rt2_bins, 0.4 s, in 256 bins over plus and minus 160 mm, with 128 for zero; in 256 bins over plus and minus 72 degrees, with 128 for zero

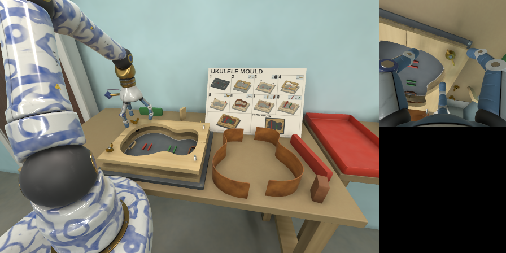R 511 112 103, 1 0 -100, 98 -21 1, 104, tips 0 -60 146, 52 30 147, -52 30 147. Base. Camera -117 -280 463, 84 20 -51, 21 -98 -4

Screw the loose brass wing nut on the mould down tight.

0 124 123 130 127 129 212 67 128 128 128 128 128 128 128 128 128 128 128 128
